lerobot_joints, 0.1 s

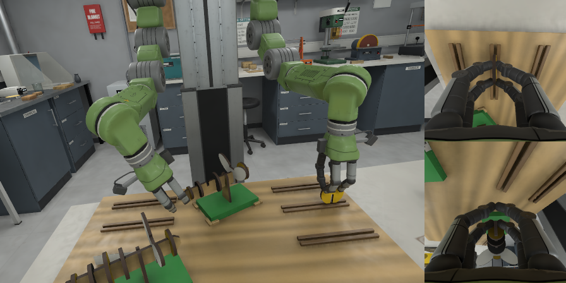R joints 4 8 37 45 157 125 -69, 514 -139 82, -16 36 -92, -92 -40 0, 0, tips 19 -6 146, 18 7 146, -18 10 147, -18 -9 147. L joints 8 -7 53 45 144 111 -45, 511 256 75, 0 0 -100, 100 -1 0, 0, tips 19 5 146, 18 -10 146, -18 -9 146, -18 7 146. Torso joints 777. Base. Camera 1011 -63 442, -92 4 -39, 7 99 -8
{"right_j1.pos": 3.9, "right_j2.pos": 8.1, "right_j3.pos": 36.6, "right_j4.pos": 44.8, "right_j5.pos": 157.1, "right_j6.pos": 124.5, "right_j7.pos": -69.3, "right_grip.pos": 0, "right_thumb_x.pos": 18.8, "right_thumb_y.pos": -5.7, "right_thumb_z.pos": 146.2, "right_index_x.pos": 18.4, "right_index_y.pos": 6.8, "right_index_z.pos": 146.5, "right_middle_x.pos": -18.4, "right_middle_y.pos": 9.6, "right_middle_z.pos": 146.5, "right_ring_x.pos": -18.4, "right_ring_y.pos": -8.9, "right_ring_z.pos": 146.6, "left_j1.pos": 7.8, "left_j2.pos": -7.0, "left_j3.pos": 53.2, "left_j4.pos": 45.3, "left_j5.pos": 143.7, "left_j6.pos": 111.5, "left_j7.pos": -44.8, "left_grip.pos": 0, "left_thumb_x.pos": 18.7, "left_thumb_y.pos": 5.5, "left_thumb_z.pos": 146.3, "left_index_x.pos": 18.4, "left_index_y.pos": -9.8, "left_index_z.pos": 146.0, "left_middle_x.pos": -18.4, "left_middle_y.pos": -8.5, "left_middle_z.pos": 146.1, "left_ring_x.pos": -18.4, "left_ring_y.pos": 6.9, "left_ring_z.pos": 145.6, "t1.pos": 777.4, "forward.pos": 0.0, "left.pos": 0.0, "turn_left.pos": 0.0}

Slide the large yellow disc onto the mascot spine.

{"right_j1.pos": 3.0, "right_j2.pos": 6.8, "right_j3.pos": 38.2, "right_j4.pos": 46.2, "right_j5.pos": 155.1, "right_j6.pos": 125.3, "right_j7.pos": -68.5, "right_grip.pos": 0, "right_thumb_x.pos": 18.9, "right_thumb_y.pos": -2.2, "right_thumb_z.pos": 144.6, "right_index_x.pos": 18.4, "right_index_y.pos": 2.8, "right_index_z.pos": 144.4, "right_middle_x.pos": -18.4, "right_middle_y.pos": 4.6, "right_middle_z.pos": 144.5, "right_ring_x.pos": -18.4, "right_ring_y.pos": -3.8, "right_ring_z.pos": 144.4, "left_j1.pos": 7.5, "left_j2.pos": -9.8, "left_j3.pos": 60.1, "left_j4.pos": 46.4, "left_j5.pos": 139.6, "left_j6.pos": 119.0, "left_j7.pos": -51.6, "left_grip.pos": 0, "left_thumb_x.pos": 18.6, "left_thumb_y.pos": -20.6, "left_thumb_z.pos": 130.0, "left_index_x.pos": 18.4, "left_index_y.pos": 25.3, "left_index_z.pos": 122.9, "left_middle_x.pos": -18.4, "left_middle_y.pos": 28.0, "left_middle_z.pos": 121.8, "left_ring_x.pos": -18.4, "left_ring_y.pos": -26.6, "left_ring_z.pos": 122.1, "t1.pos": 777.5, "forward.pos": 0.0, "left.pos": 0.1, "turn_left.pos": 0.0}
